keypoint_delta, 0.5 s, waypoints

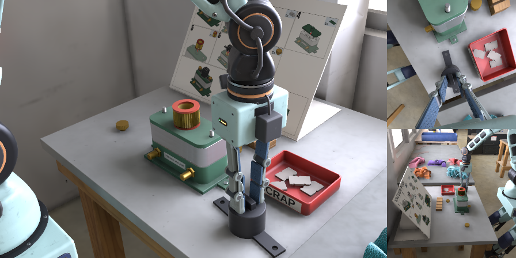R 66 445 531, 0 100 0, 83 0 56, 28. Camera 513, -2 51 86, 100 5 0

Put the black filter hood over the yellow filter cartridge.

R500501500523500516477500484
